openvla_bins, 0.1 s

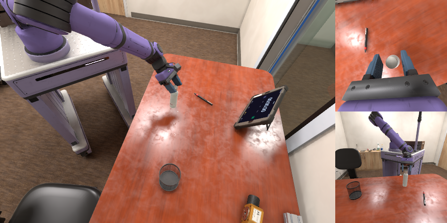R 37 -119 826, 55 73 41, -52 68 -52, 46. Camera 1485, 4 -59 -81

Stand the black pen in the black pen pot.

129 121 120 128 128 128 125
